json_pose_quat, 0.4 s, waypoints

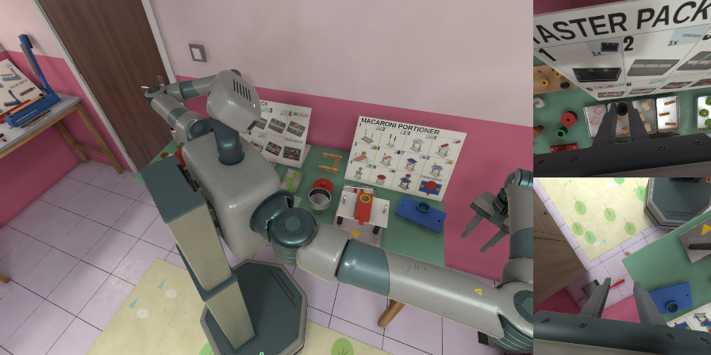R 609 -469 198, 0 0 -100, 8 100 0, 49. L 349 542 171, 0 1 -100, 57 -82 -1, 21. Base. Camera -127 -495 987, 34 60 -73, 83 -56 -7
{"right": {"position": [0.609, -0.469, 0.198], "rotation": [0.001, -0.039, -0.999, 0.002], "gripper": 0.049}, "left": {"position": [0.349, 0.542, 0.171], "rotation": [0.006, -0.955, -0.297, -0.002], "gripper": 0.021}, "base": [0.000, 0.000, 0.000]}

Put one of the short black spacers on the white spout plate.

{"right": {"position": [0.610, -0.469, 0.198], "rotation": [0.000, -0.039, -0.999, 0.002]}, "left": {"position": [0.424, 0.363, 0.185], "rotation": [0.001, -0.955, -0.297, 0.001], "gripper": 0.000}}
